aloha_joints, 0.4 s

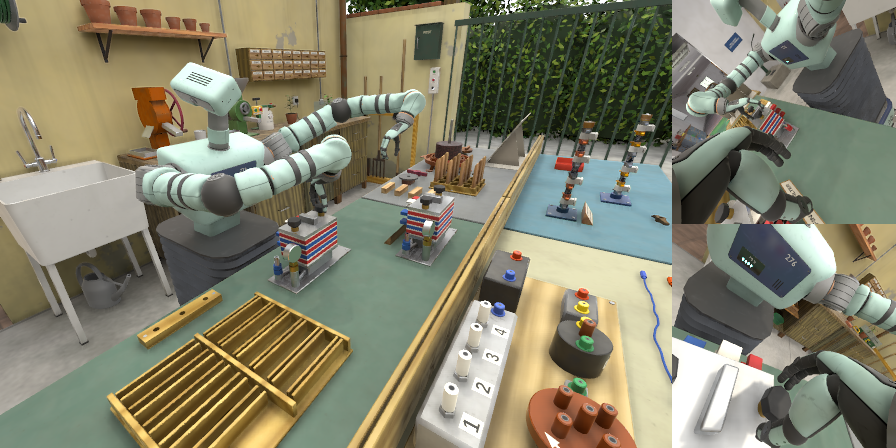R joints 106 30 -64 76 -89 113 67, 452 51 178, 1 0 -100, -86 51 -1, 49, tips 12 8 104, 20 70 105, 6 70 105. L joints 129 86 -116 60 -78 133 26, 499 435 252, 0 0 -100, 26 97 0, 48, tips 13 -9 104, 20 -70 105, 5 -70 105. Torso joints 150. Base. Camera 989 -634 537, -52 74 -44, 83 56 -3
[2.260, 1.508, -2.027, 1.051, -1.369, 2.330, 0.462, 0.59, 0.013, -0.009, 0.104, 0.020, -0.070, 0.105, 0.005, -0.070, 0.105, 1.858, 0.517, -1.115, 1.324, -1.556, 1.971, 1.175, 0.61, 0.012, 0.008, 0.104, 0.020, 0.070, 0.105, 0.006, 0.070, 0.105, 0.150, 0.000, 0.000, 0.000]

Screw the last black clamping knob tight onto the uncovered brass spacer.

[2.259, 1.508, -2.027, 1.051, -1.369, 2.330, 0.462, 0.60, 0.013, -0.009, 0.104, 0.020, -0.070, 0.105, 0.005, -0.070, 0.105, 1.874, 0.519, -1.111, 1.316, -1.550, 1.986, 1.171, 0.60, 0.013, 0.009, 0.105, 0.020, 0.069, 0.105, 0.006, 0.070, 0.105, 0.150, 0.000, 0.000, 0.000]
